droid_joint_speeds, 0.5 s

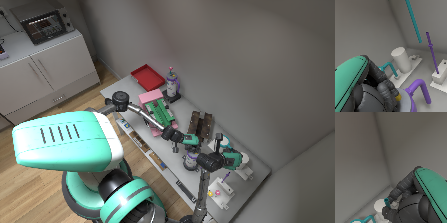R joints 32 41 1 129 24 -102 91, 501 -312 452, 62 34 -71, 49 -87 1, 0, tips 15 37 124, 16 56 126, 6 44 71, -10 41 62, -21 39 57. L joints 75 20 -91 101 32 -46 71, 465 -158 237, 10 -36 -93, -82 50 -28, 0, tips 21 -44 80, 17 -49 124, 6 -43 74, -10 -40 66, -22 -39 60. Torso joints 333. Base. Camera 33 -390 1265, 39 43 -81, 75 -66 1

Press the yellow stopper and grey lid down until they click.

[0.00, 0.00, 0.03, 0.04, 0.04, -0.04, -0.01, 1.00, 0.000, 0.000, 0.000, 0.000, 0.000, 0.000, 0.000, 0.000, 0.000, 0.000, 0.000, 0.000, 0.000, 0.000, 0.000, 0.00, 0.00, 0.00, 0.00, 0.00, 0.00, 0.00, 1.00, 0.000, 0.000, 0.000, 0.000, 0.005, 0.000, 0.000, 0.000, 0.000, 0.000, 0.000, 0.000, 0.000, 0.000, 0.000, 0.000, 0.000, 0.000, 0.000]
